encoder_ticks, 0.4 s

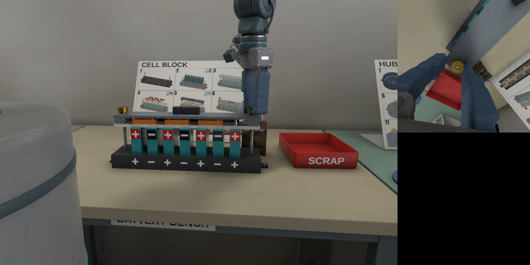R joints 52 48 86 0 46 28, 417 -495 951, 0 0 -100, 98 18 0, 37. Torso joints 264. Base. Camera -311 -275 1079, 96 -11 -25, -12 -99 -1
2640,2592,3029,2049,2570,2364,37,264,0,0,2048

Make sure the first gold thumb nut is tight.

2640,2592,3030,2049,2570,2364,0,264,0,0,2048
